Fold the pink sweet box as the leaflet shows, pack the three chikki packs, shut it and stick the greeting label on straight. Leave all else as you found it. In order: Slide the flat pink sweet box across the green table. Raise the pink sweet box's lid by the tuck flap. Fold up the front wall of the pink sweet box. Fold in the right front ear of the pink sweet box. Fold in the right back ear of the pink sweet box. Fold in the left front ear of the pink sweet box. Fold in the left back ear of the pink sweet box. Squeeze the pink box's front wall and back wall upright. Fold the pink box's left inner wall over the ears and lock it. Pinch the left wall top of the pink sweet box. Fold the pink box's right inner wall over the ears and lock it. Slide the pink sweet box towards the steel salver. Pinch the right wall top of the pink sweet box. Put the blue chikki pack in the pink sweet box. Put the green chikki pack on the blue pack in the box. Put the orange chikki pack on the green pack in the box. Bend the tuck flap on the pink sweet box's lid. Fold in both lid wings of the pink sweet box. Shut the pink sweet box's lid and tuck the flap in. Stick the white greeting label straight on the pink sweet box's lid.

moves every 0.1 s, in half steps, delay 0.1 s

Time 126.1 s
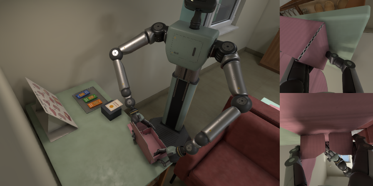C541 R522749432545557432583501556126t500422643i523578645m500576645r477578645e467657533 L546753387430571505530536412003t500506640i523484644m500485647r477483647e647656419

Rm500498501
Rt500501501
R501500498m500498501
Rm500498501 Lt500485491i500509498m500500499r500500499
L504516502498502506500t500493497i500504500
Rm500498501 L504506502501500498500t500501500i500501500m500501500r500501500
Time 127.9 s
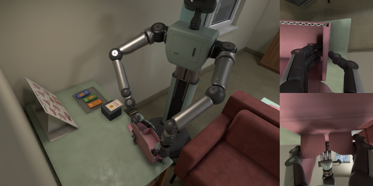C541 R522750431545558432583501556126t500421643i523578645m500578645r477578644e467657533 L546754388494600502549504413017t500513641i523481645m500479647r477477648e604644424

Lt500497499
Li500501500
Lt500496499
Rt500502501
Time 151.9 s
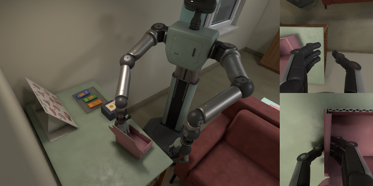C541 R484754431500600500583500444003t500489644i523512645m500510647r477508646e490648497 L566720374491600502559507419031t500525645i523476646m500476646r477477647e630622413

R500498504500488500500
R503498503500486500500
R503498503500490500500
R501498503500494500500
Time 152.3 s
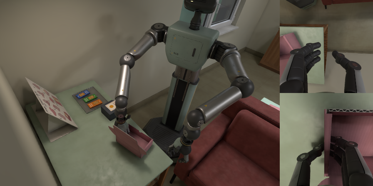C541 R484754431500600500587500451003t500489644i523512645m500510647r477508646e490648497 L566720374491600502559507419031t500525645i523476646m500476646r477477647e630622413

hold
hold
Rt500523487r500487494
Rt500512495i500495499m500491497r500494498
Rt500499500i500500501m500500501r500500501
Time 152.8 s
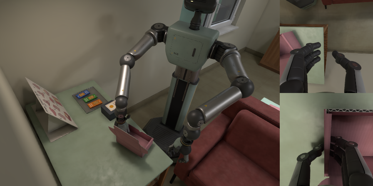C541 R484754431500600500588500453003t500489644i523512645m500510647r477508646e490648496 L566720374491600502559507419031t500525645i523476646m500476646r477477647e630622413

Ri500501500m500501500r500501500
hold
Rt500500499i500501499m500501499r500501499
Rt500500499i500502499m500502499r500502499
Rt500495499i500506500m500506499r500506499
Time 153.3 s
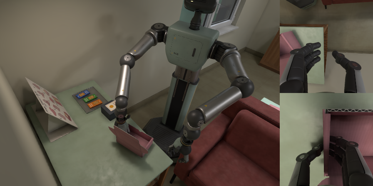C541 R484754431500600500588500453008t500486645i523514645m500511647r477510646e490648496 L566720374491600502559507420031t500525645i523476646m500476646r477477647e630622413

Rt500490500i500510501m500511500r500511500
Rt500488501i500511502m500511501r500512501
Rt500492501m500507500
Ri500503501
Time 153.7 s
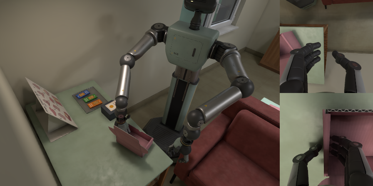C541 R484754431500600500588500453027t500477645i523524646m500522647r477520646e490648496 L566720374491600502559507419031t500525645i523476646m500476646r477477647e630622413

hold
R500496504500504500500i500499500m500501500
R502496505500508500500i500498500e508496492
R502496505500512500500
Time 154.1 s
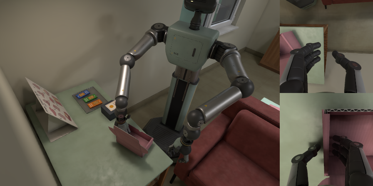C541 R484754431500600500588500452030t500475645i523525647m500523646r477523647e490648496 L566720374491600502559507419031t500525645i523476646m500476646r477477647e630622413

R501496503500514500500
R500498504500510500500
hold
hold
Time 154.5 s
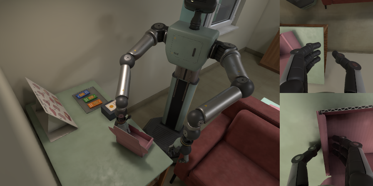C541 R484754431500600500584500445031t500475645i523524647m500523646r477523647e490647496 L566720374491600502559507420031t500525645i523476646m500476646r477477647e630622413

R501492503
R501468503
R500440504
R499426506
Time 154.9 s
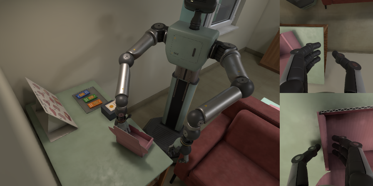C541 R484749431500600500583500445031t500475645i523524647m500523646r477523647e488645497 L566720374491600502559507419031t500525645i523476646m500476646r477477647e630622413

R499428508499500502500
R491448527499500508500
R482476542498500514500
R485502535498500510500
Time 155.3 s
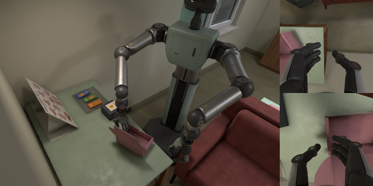C541 R482737434496600499583503445031t500475645i523524647m500523646r477523647e481637502 L566720374491600502559507420031t500525645i523476646m500476646r477477647e630622413

R494520515
R500526504
R502524501
R499530502i500503502
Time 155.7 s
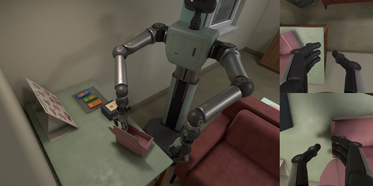C541 R481739437494600498583504445029t500475645i523521645m500522646r477523647e478638505 L566720375491600502559507420031t500525645i523476646m500476646r477477647e630622413

R498536506
R495538507i500507504m500504502r500503501
Ri500509505m500506503 L496500500
Ri500511506m500507504r500506502
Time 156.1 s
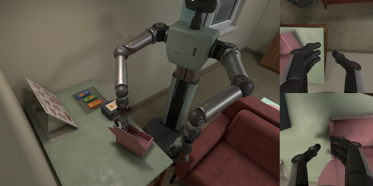C541 R482740437495600497584503445026t500475645i523517643m500519644r477520645e478639505 L567720375491600502559507420031t500525645i523476646m500476646r477477647e629622413

Ri500512507m500508505
R494530508t500498500i500515507m500511505r500509503
R497504512t500495500i500521506m500516505r500514503
R498474519t500491500i500526505m500521504r500517502
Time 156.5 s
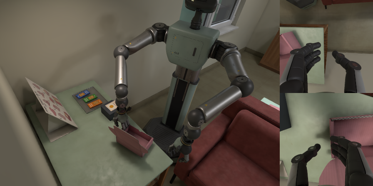C541 R481739437495600498584503445029t500474645i523520645m500521646r477524647e478639505 L566720375491600502559507420031t500525645i523476646m500476646r477477647e629623413

R496456531500494504500t500489500i500529502m500523501r500512500e474468519
R484444541500488504500t500488500i500517499m500512498r500508499
R473452558499480502500t500488500i500504498r500507499
R463466565500476500500t500487500i500500498m500504498r500508499
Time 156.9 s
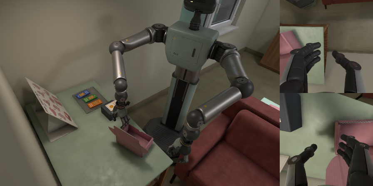C541 R479731443493600498587505450063t500463645i523548648m500543648r477539647e472633510 L566720374491600502559507419031t500525645i523476646m500476646r477477647e630622413

R452484571502472501500t500487499i500502498m500506499r500510499
R447492573503470499500t500487500i500507499m500509500r500511500
R446496575503470499500t500487500i500510500m500511500r500512500
R448496576501470498500t500487500i500511500m500511500r500512500
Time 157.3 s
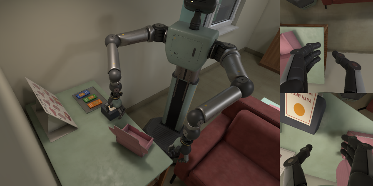C541 R468727459494600498595505470084t500449645i523551647m500550647r477550647e463629525 L566720375491600502559507419031t500525645i523476646m500476646r477477647e630622413

R451494575500470500500t500488500i500511500m500512500r500512500
R450492576502468501500t500488500i500511500m500512500r500511500e481482564
R448494576503468499500t500490500i500510500m500510500r500510500
R448496576503470499500t500492500
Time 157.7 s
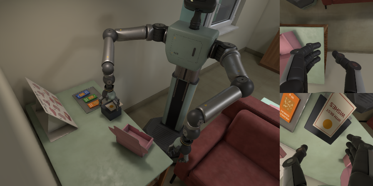C541 R457726475495600498600505493112t500435645i523564647m500565647r477565647e457626542 L566720375491600502559507420031t500525645i523476646m500476646r477477647e630622413

R448496576503470499500
R449494574500470500500
R448494576500470500500
R450494576502468501500
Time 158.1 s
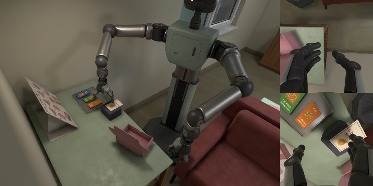C541 R445726491497600497599503516122t500429645i523569647m500569647r477570647e455624557 L566720375491600502559507419031t500525645i523476646m500476646r477477647e630622413

R451494575502468501500
R449494574503470499500
R450494572503470499500
R450494572502470501500
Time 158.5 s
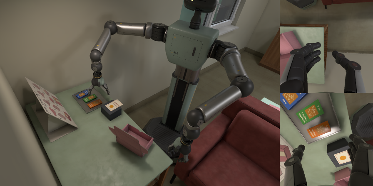C541 R434725507498600498592502538123t500429645i523569647m500569647r477570647e455623571 L566720375491600502559507420031t500525645i523476646m500476646r477477647e630622413

R451494575502470501500
R450494576502468501500
R451494575502468501500
R450492576503470499500
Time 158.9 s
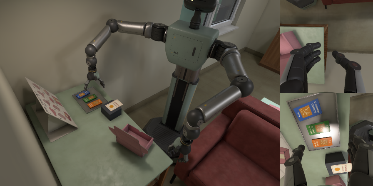C541 R423724523499600499581502558123t500429645i523569647m500569647r477570647e457623581 L566720375491600502559507419031t500525645i523476646m500476646r477477647e630622413

R451492575503470499500
R453494569502470501500
R473496543502482501500
hold
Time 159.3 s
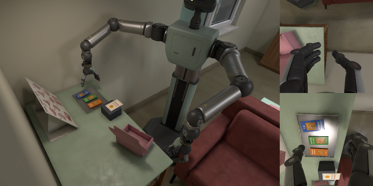C541 R412723538500600500567500574123t500429645i523569647m500569647r477570647e459623587 L566720375491600502559507419031t500525645i523476646m500476646r477477647e630622413

R502496501
hold
B501500500
B507496499
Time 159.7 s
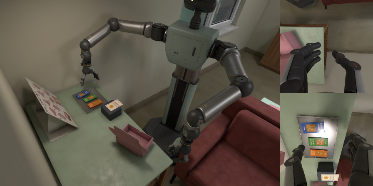C541 R412723538500600500566500575123t500429645i523569647m500569647r477570647e459623587 L566720375491600502559507420031t500525645i523476646m500476646r477477647e630622413

B519490497
B530484495
B536481494
B534481495
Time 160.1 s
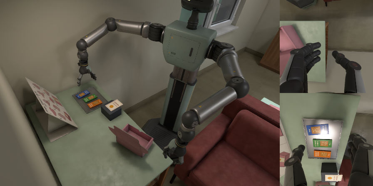C541 R403723535500600500567500574123t500429645i523569647m500569647r477570647e452623584 L556720370491600502558507419031t500525645i523476646m500476646r477477647e621622409

B526486497
B512494498
hold
hold
